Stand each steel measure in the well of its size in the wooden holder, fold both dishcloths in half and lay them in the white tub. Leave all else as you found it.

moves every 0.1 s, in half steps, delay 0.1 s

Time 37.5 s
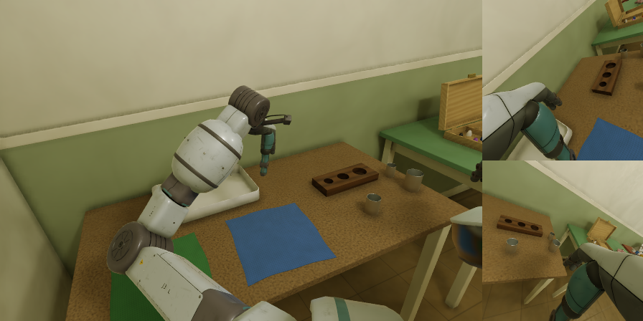C529 R655614391500600500524500597119t521486652i530630654m506630655e732605300 L513609445500600500476500403119t522514652i530370654m506370654e431620362

hold
B500499504
B501497514
B502494528
B503492541
B504490553
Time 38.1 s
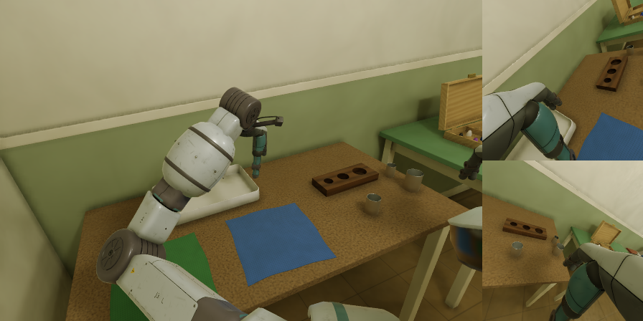C529 R645614398500600500516500599119t521486652i530630654m506630655e729605313 L500609441500600500484500401119t522514652i530370654m506370654e425620352

B505488562
B505486568
B505485572
B506485574
B506485573
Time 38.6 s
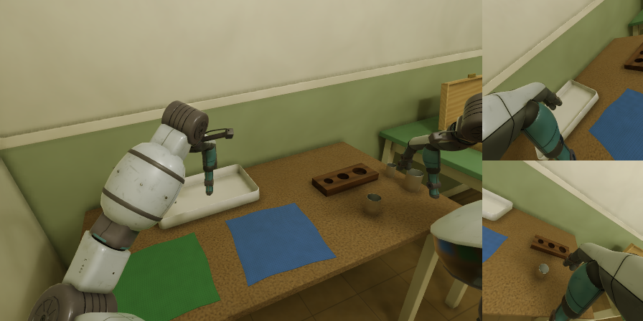C529 R611614416500600500490500600119t521486652i530630654m506630655e714605355 L459609420500600500509500400119t522514652i530370654m506370654e409620315

B505486568
B504488561
B504490552
B503492541
B502494529
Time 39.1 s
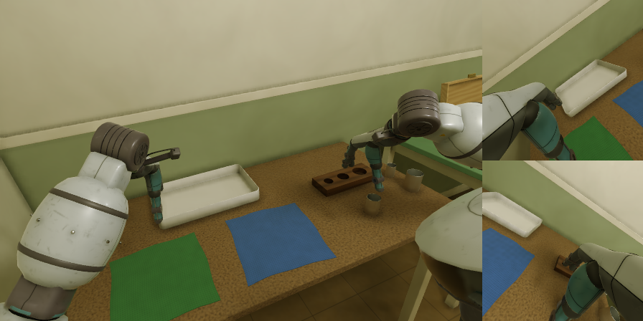C529 R579614423500600500469500595119t521486652i530630654m506630655e692605386 L430609395500600500531500405119t522514652i530370654m506370654e404620281

B501497515
hold
hold
hold
hold
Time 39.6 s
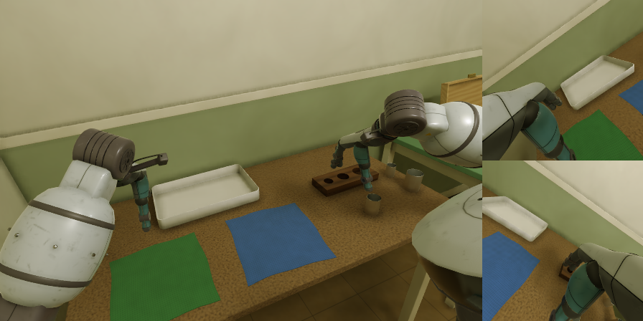C529 R575614424500600500467500594119t521486652i530630654m506630655e690605390 L427609391500600500533500406119t522514652i530370654m506370654e404620277

R503504503t500502501i500498501m500498500
R511508507500502500500t500505501i500495501m500494500
R527520516500504500500t500508501i500492501m500491500
R542532523500506500500t500509501i500491500m500490500
R556542531500508500500t500510500i500491500m500490500
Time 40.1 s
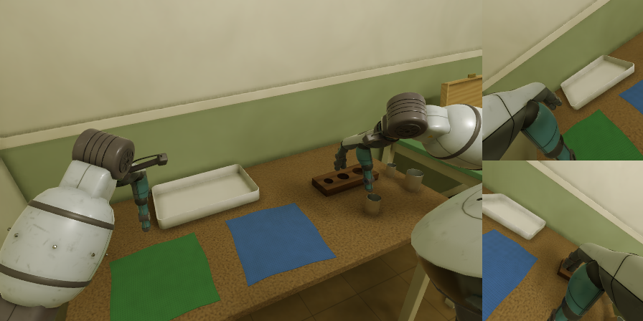C529 R580618427500600500469500595105t522495653i530620655m506621654e695607386 L427609391500600500533500406119t522514652i530370654m506370654e404620277

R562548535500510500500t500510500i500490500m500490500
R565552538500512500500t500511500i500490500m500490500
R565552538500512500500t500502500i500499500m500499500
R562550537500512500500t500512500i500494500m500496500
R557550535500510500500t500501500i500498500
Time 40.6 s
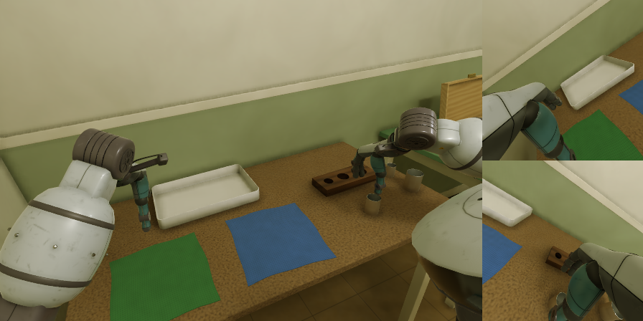C529 R598632437500600500479500598082t522508654i530609655m506611654e708610374 L427609391500600500533500406119t522514652i530370654m506370654e404620277

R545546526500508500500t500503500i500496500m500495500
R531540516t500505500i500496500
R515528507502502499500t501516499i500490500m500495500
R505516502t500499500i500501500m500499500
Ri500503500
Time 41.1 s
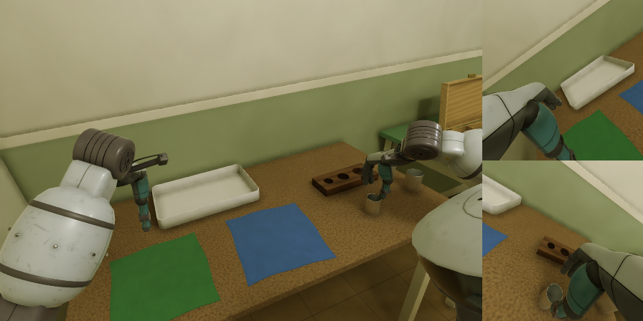C529 R605641441500600500483500599062t522520653i530601655m506604655e713611368 L427609391500600500533500406119t522514652i530370654m506370654e404620277

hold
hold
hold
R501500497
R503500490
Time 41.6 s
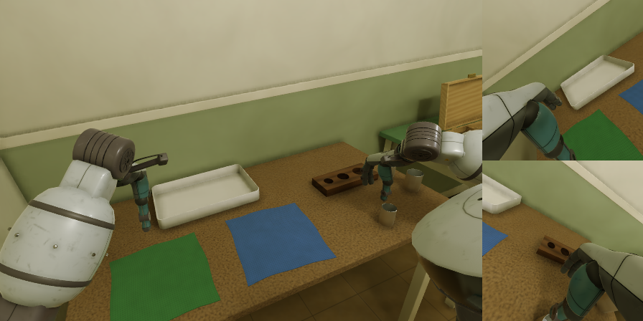C529 R605641441500600500483500599073t521511654i530605655m506605654e713611368 L427609391500600500533500406119t522514652i530370654m506370654e404620277

R507500478
R512500468
R514500463
R514500467
R507500478
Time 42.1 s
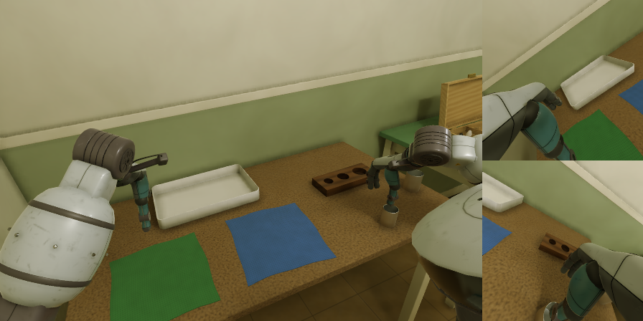C529 R608641433500600501483500599073t521511654i530605655m506605654e717609362 L427609391500600500533500406119t522514652i530370654m506370654e404620277

R503500490
R501500497
hold
hold
R501500497
R502500493
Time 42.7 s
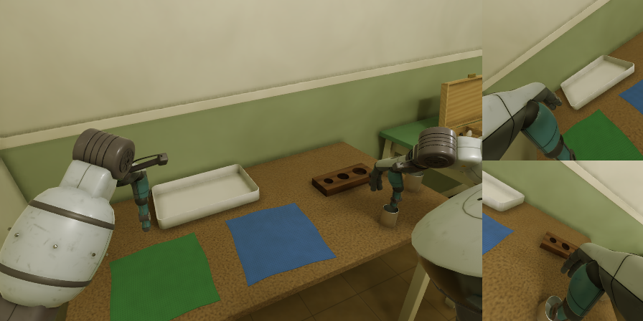C529 R609641431500600500483500599073t521511654i530605655m506605654e718609361 L427609391500600500533500406119t522514652i530370654m506370654e404620277

R507500483
R512500474
R513500472
R513500476
R507500485
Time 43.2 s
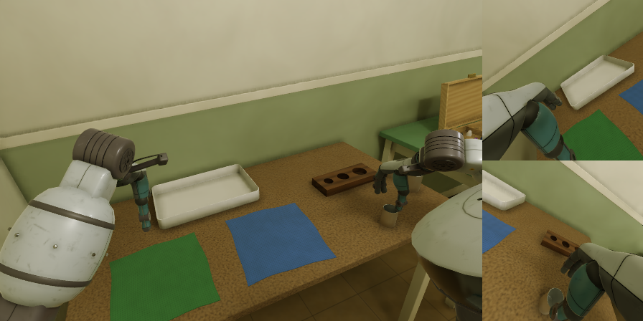C529 R611641426500600500483500599073t521511654i530605655m506605654e722607356 L427609391500600500533500406119t522514652i530370654m506370654e404620277

R504500492
hold
hold
hold
R500506500t500503500i500497500m500497500
R500514500t500505500i500496500m500495500
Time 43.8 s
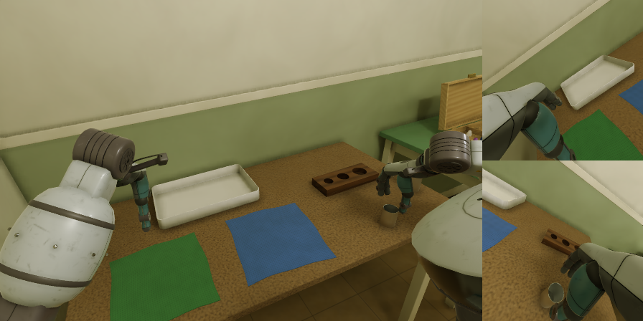C529 R612641424500600500483500599073t521511654i530605655m506605654e722606355 L427609391500600500533500406119t522514652i530370654m506370654e404620277

R502526499i500496500m500495500
R502536499t500504500i500496500m500495500
R500538500t500503500i500495500m500495500
R500534500t500503500i500495500m500495500
R500526500t500503500i500494500m500495500
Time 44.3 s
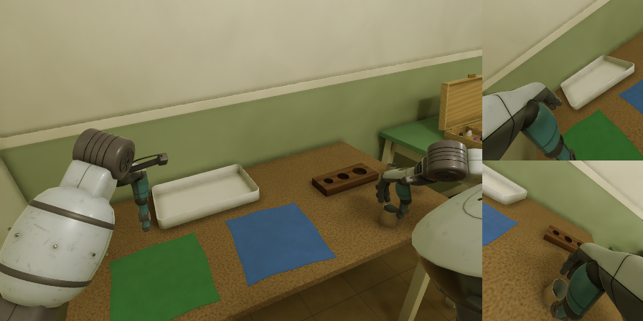C529 R612649424500600500483500599059t522517654i530597655m506597655e723607354 L427609391500600500533500406119t522514652i530370654m506370654e404620277

R500514500t500504500i500494500m500495500
Rt500504500i500494500m500495500
Rt500504500i500494500m500495500
Rt500505500i500494500m500495500
Rt500505500i500494500m500495500
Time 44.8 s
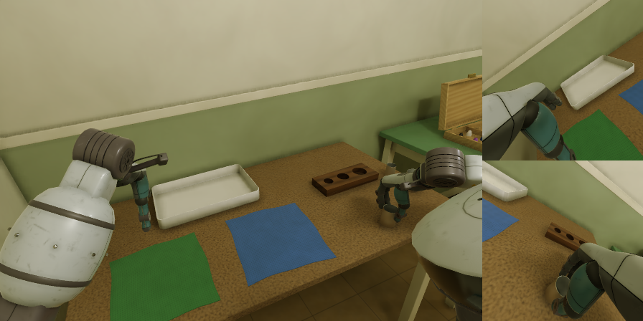C529 R612652424500600500483500599045t522523654i530588655m506589655e723608353 L427609391500600500533500406119t522514652i530370654m506370654e404620277

Rt500505500i500497500m500495500
Rt500500499i500499500m500495500
R500502500i500499499m500495500
Rt500507499i500494499m500500499
Rt500515498i500491498m500499499
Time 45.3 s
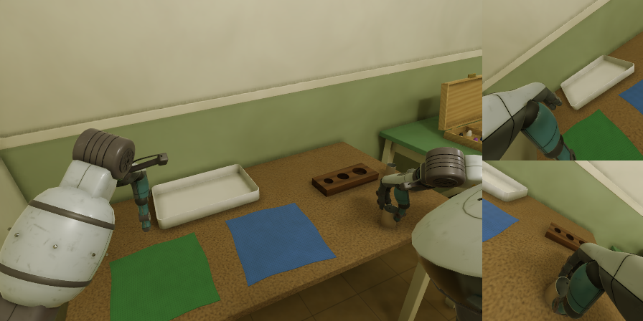C529 R612652424500600500483500599040t522523653i530585655m506582655e723608353 L427609391500600500533500406119t522514652i530370654m506370654e404620277

Rt501516498i500491498
Rm500497499
hold
R500498500i500490498m500496499
R500494500t501514498
R499484503e503490501
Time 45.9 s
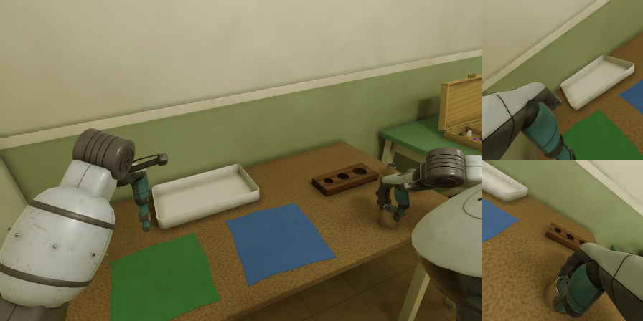C529 R612652424500600500483500599038t521526653i530585655m506583654e723608353 L427609391500600500533500406119t522514652i530370654m506370654e404620277

R497464514t502515497i499489497
R494446530m500496498
R485450554t502516497m500495498
R479462578
R475478592t501518497i500488497
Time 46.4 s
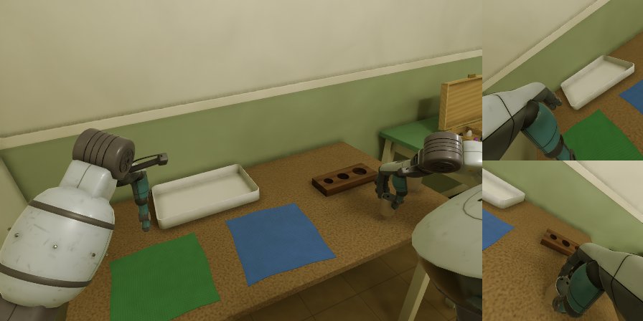C529 R610641433500600500483500599037t522526653i530584655m505583654e717608362 L427609391500600500533500406119t522514652i530370654m506370654e404620277

R474488594
R474490594
R475490596503498501500t502518496
R473492597e448508550
R472494595
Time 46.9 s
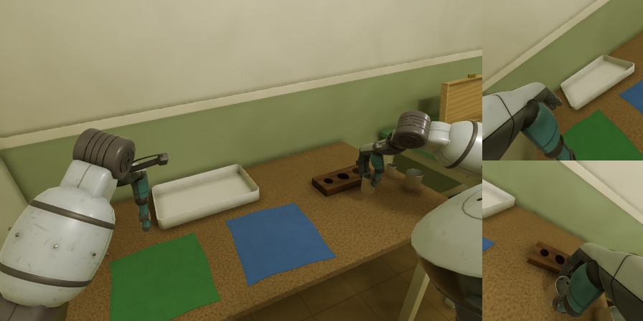C529 R603638459500600499482501598037t522526653i531584655m505583654e703613378 L427609391500600500533500406119t522514652i530370654m506370654e404620277

R474492594
R475494592
R479500584
R481506573502498499500
R487514552
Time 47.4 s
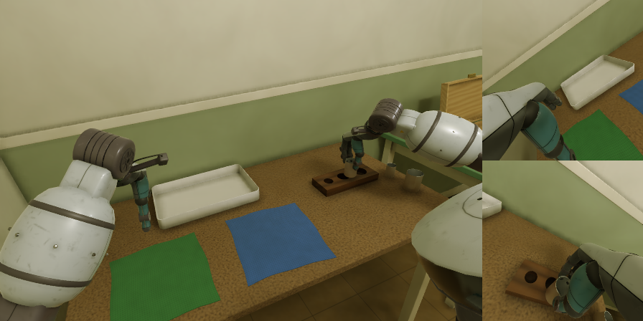C529 R597637483500600499482501598037t522527653i531584655m505583654e687615390 L427609391500600500533500406119t522514652i530370654m506370654e404620277

R492520531
R498518513
R499510504
hold
R500502500502500499500
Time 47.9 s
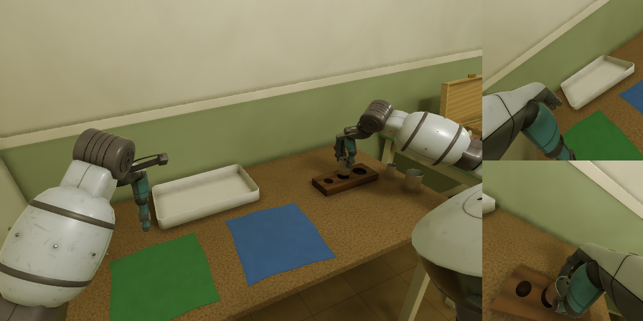C529 R595640489500600499481501598037t522527653i531584655m505583654e685616392 L427609391500600500533500406119t522514652i530370654m506370654e404620277

hold
hold
R499502496501500502500
R498508494
R500510494499500503500
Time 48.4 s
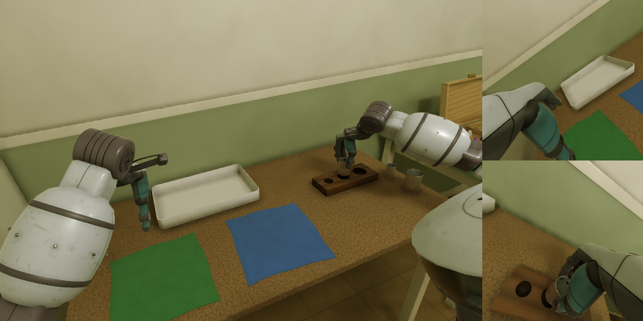C529 R595641489500600500481500598037t522527653i531584655m505583654e686617391 L427609391500600500533500406119t522514652i530370654m506370654e404620277

R499508496
R499512498
R499518498
R500522500
R500522500
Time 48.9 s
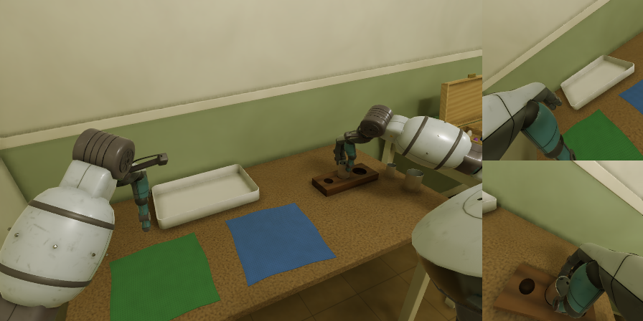C529 R595645488499600500481500598037t522527653i531584655m505583654e686618390 L427609391500600500533500406119t522514652i530370654m506370654e404620277

R500520500
R501514502
R501508502
R500506500
hold
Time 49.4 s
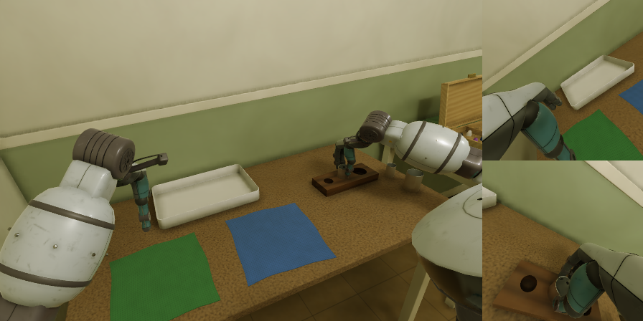C529 R595649488499600500481500598037t522527653i531584655m505583654e687620390 L427609391500600500533500406119t522514652i530370654m506370654e404620277

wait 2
Rt501509498i499493498m501497499
R500502500t500501500i500499500m500499500
Rt500499500i500501500m500501500
R500500500
R500494500i500501500m500502500
R504482499t500499500i500501500
R514460497500502500500t500496500i500505500m500505500
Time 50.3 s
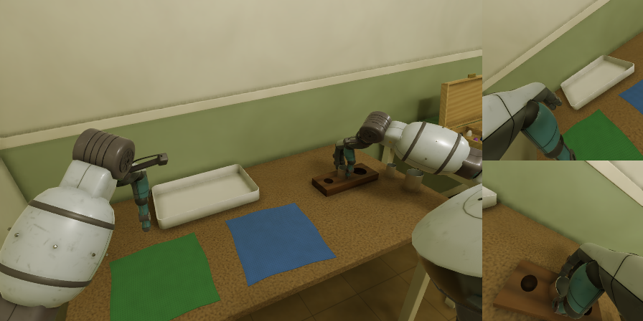C529 R595648488499600500481500598041t522524653i531587655m506585654e687619390 L427609391500600500533500406119t522514652i530370654m506370654e404620277

R529444492t500492500i500510500m500510500
R556446484500506500500t500491500i500511500m500512500
R579462478500510500500t500491500i499511500m500512500
R596478476500512500500t500491500i499510500m500511500
R599490475500512500500t500490500i500510500m500511500
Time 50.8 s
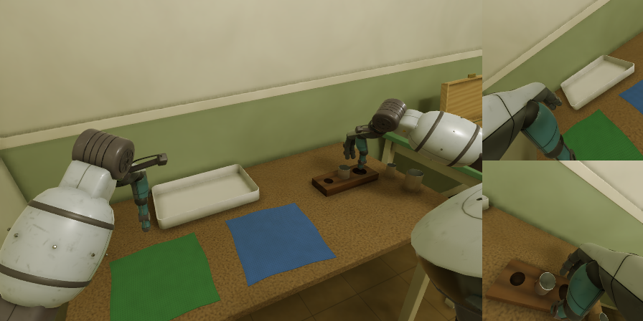C529 R609636484499600500487499599067t521513653i530601655m505600654e698614382 L427609391500600500533500406119t522514652i530370654m506370654e404620277

R599498473497512499500i500508499m500508500
R597498474497512499500t500497500e562476442
R597496474499512498500
R599498473499512498500
R598500476499512498500
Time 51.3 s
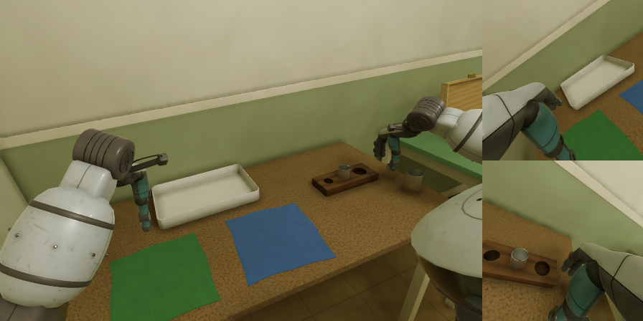C529 R636635476499600500499500600084t521505653i530610654m505610654e714609366 L427609391500600500533500406119t522514652i530370654m506370654e404620277

R593502475500510500500
R575510479500508500500
R557514486499506498500
R531516493
R512512498
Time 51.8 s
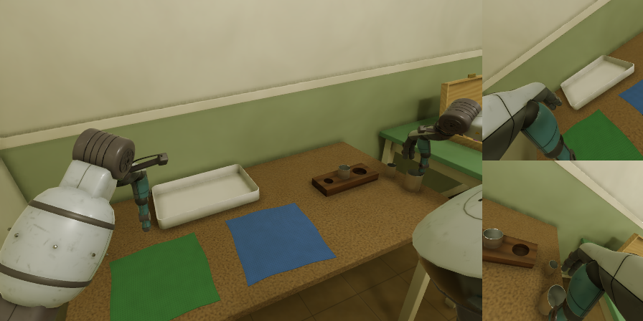C529 R656637471500600500506500600084t521505653i530610654m505610654e723605354 L427609391500600500533500406119t522514652i530370654m506370654e404620277

R502506499
hold
hold
hold
R498506501t500501500i500497500m500498500
R497514499t500505500i500493500m500495500
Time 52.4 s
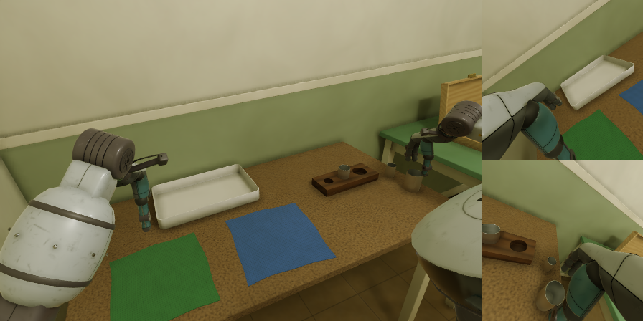C529 R657639471500600500506500600084t521505653i530610654m505610654e723605353 L427609391500600500533500406119t522514652i530370654m506370654e404620277

R497526499
R497536499t500504500i500494500m500495500
R500538500t500504500i500494500m500495500
R500534500i500494500m500495500
R500524500t500504500i500495500m500495500
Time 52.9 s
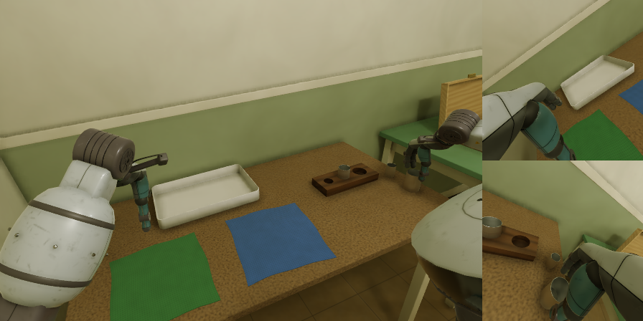C529 R657647471501600500506500600069t521512653i530600654m506602654e724606352 L427609391500600500533500406119t522514652i530370654m506370654e404620277

R500514500t500504500i500495500m500495500
Rt500504500i500496500m500495500
Rt500504500i500496500m500495500
Rt500504500i500496500m500495500
Rt500505500i500496500m500495500
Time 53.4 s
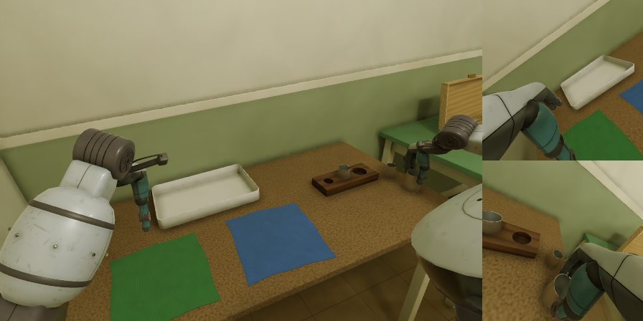C529 R657649471500600500506500600056t522517653i530593654m506594654e724606352 L427609391500600500533500406119t522514652i530370654m506370654e404620277

Rt500505500i500496500m500495500
Rt500500499i500501500m500495500
Rt500502500i500500501m500499500
Rt500508499i500496499m500499499
Rt501515499i500491499m500497499
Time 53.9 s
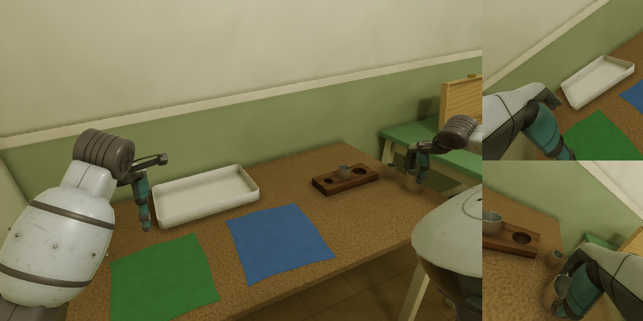C529 R657649471500600500506500600051t522519653i530592655m506590655e724606352 L427609391500600500533500406119t522514652i530370654m506370654e404620277

Rt501518497i500490498m500495498
hold
Rt501518497i500488498m501493498
hold
R500492500
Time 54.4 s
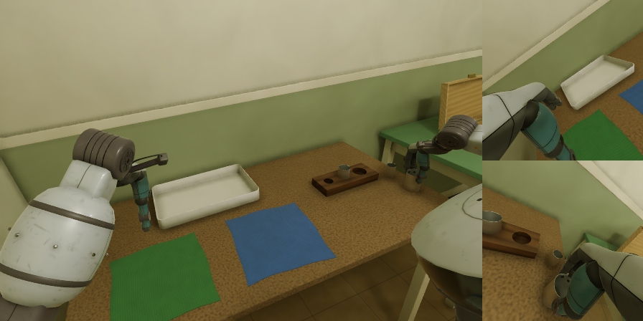C529 R657650471500600500506500600048t522522653i530591655m506590654e724606352 L427609391500600500533500406119t522514652i530370654m506370654e404620277

R496482501
R486462507
R472444516500498500500
R448446532500494500500
R425460546500490500500e449510571
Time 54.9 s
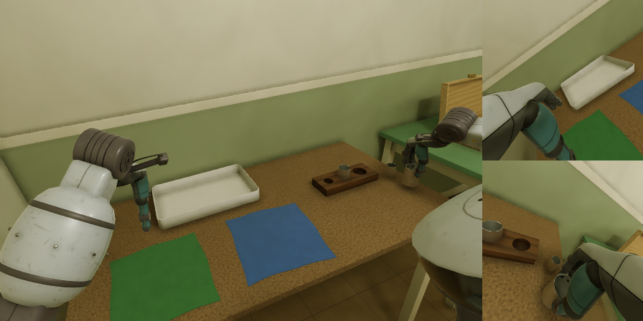C529 R653640473500600500505500600048t522522653i530590655m506590654e719608359 L427609391500600500533500406119t522514652i530370654m506370654e404620277

R411476553500488500500e437514580
R409482554500488500500e434516577
R410490551500488500500
R412490551502490499500
R421494547502492499500
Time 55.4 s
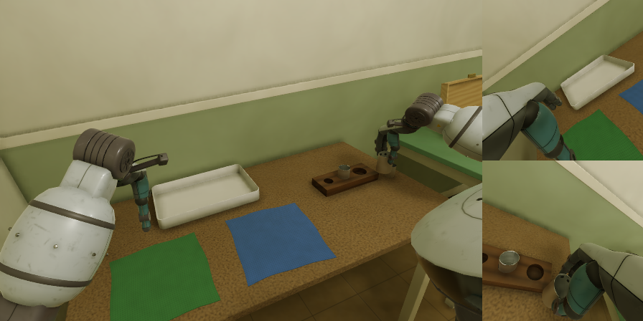C529 R629635487500600499494501600048t522522653i530590655m506590654e701612380 L427609391500600500533500406119t522514652i530370654m506370654e404620277

R433500539500492500500
R453512528
R470518517503498501500
R488516508
R497510503
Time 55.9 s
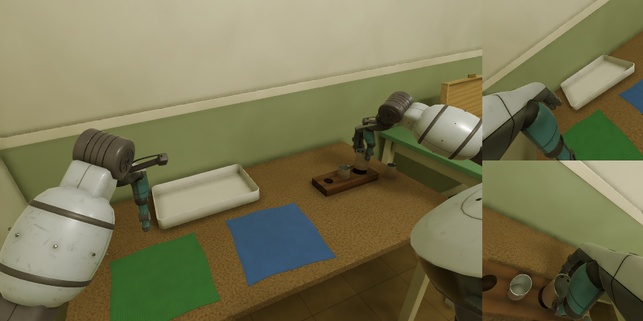C529 R615637496500600500490500599048t522522653i530590655m506590654e692614387 L427609391500600500533500406119t522514652i530370654m506370654e404620277

R500504500
hold
hold
R499504498
R499510498
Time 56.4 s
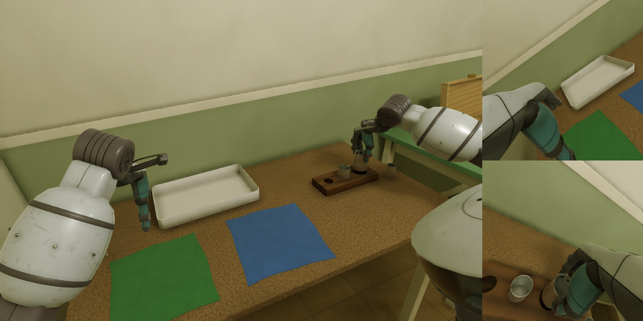C529 R615638496500600500490500599048t522522653i530590655m506590654e692614387 L427609391500600500533500406119t522514652i530370654m506370654e404620277

R501512497
R501512497501500502500
R499512498
R500516500
R500520500
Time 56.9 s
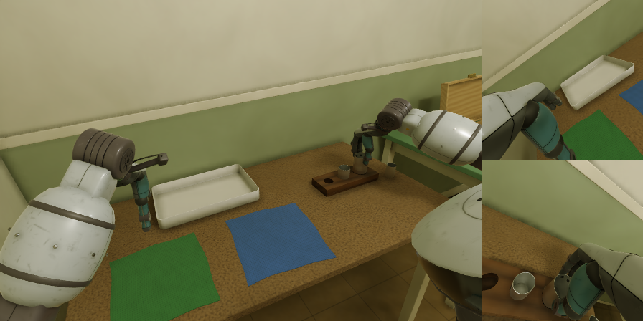C529 R615642495499600500489499599048t522522653i530590655m506590654e693616386 L427609391500600500533500406119t522514652i530370654m506370654e404620277

R500524500
R500520500
R500516500
R500508500
R500504500
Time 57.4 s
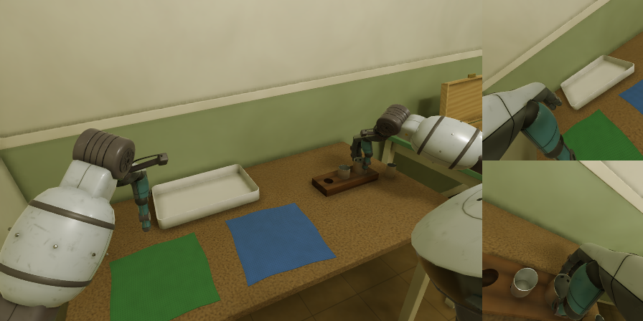C529 R615647496499600500490500599048t522522653i530590655m506590654e693617386 L427609391500600500533500406119t522514652i530370654m506370654e404620277

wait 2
R500502500t501513498i499491498m500495499
R500504500t500504500i500497500m500498500
Rt500499500i500501500m500501500
R500502500
R500496500i500501500m500501500
R502484499t500499500i500501500m500501500
R515460501t500497500i500503500m500503500
R536446500500502500500t500494500i500508500m500508500
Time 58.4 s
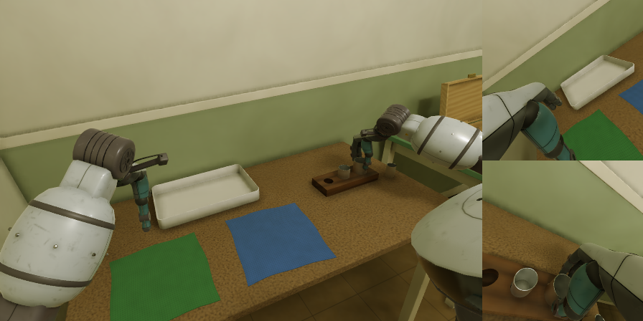C529 R615645495499600500489500599053t522519653i530593655m506592654e694616385 L427609391500600500533500406119t522514652i530370654m506370654e404620277

R568458499499508498500t500493500i500509500m500510500
R592482501499510498500t500496500
R603502502500512500500t500499500
R598518501500512500500t500501500
R581526501499510498500i499500500
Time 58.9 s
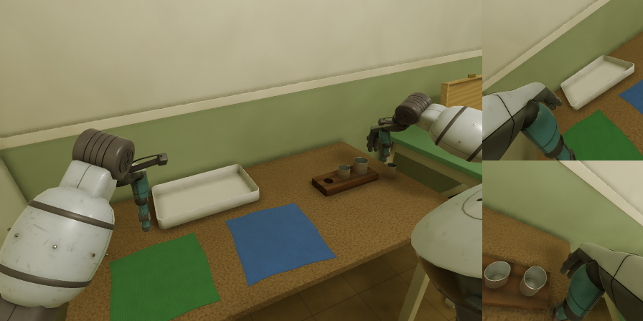C529 R637638495500600500497500600069t521513653i530602655m506602654e704613377 L427609391500600500533500406119t522514652i530370654m506370654e404620277

R558526501499506498500
R532520499
R511514500
R503506501
R500502500
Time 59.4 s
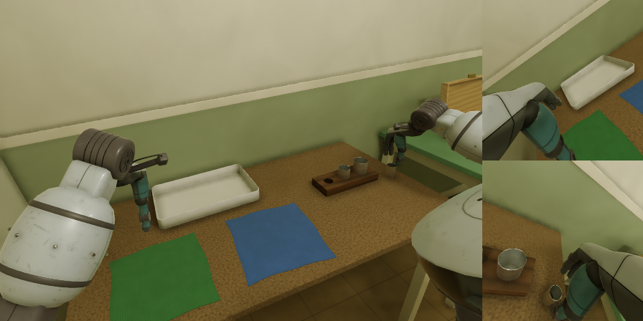C529 R647644495500600500501500600068t521514653i530602655m506602654e707613374 L427609391500600500533500406119t522514652i530370654m506370654e404620277

hold
hold
R500506500t500504500i500497500m500497500
R500516500t500505500i500495500m500495500
R499528498t500505500i500495500m500495500
R499536498t500504500i500495500m500495500
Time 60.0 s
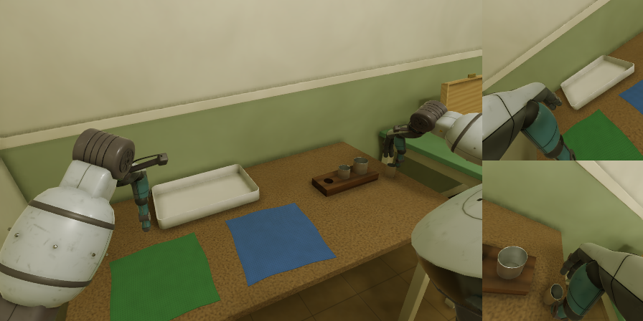C529 R647647495500600500501500600060t521518653i529598655m506598654e707614373 L427609391500600500533500406119t522514652i530370654m506370654e404620277

R500538500t500504500i500495500m500495500
R500534500t500504500i500494500m500495500e503500497
R500524500t500504500i500494500m500495500
R500512500t500504500i500494500m500495500
Rt500504500i500494500m500495500
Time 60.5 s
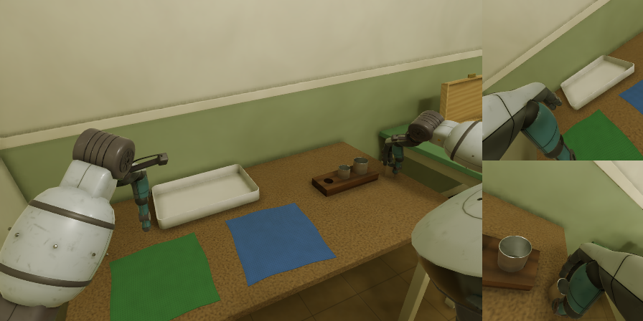C529 R647654495501600500501500600045t522524653i529589655m506590654e708615372 L427609391500600500533500406119t522514652i530370654m506370654e404620277

Rt500504500i500494500m500495500
Rt500504500i500494500m500495500
Rt500504500i500494500m500495500
Rt500505500i500494500m500495500
Rt499500500i500498500m500495500
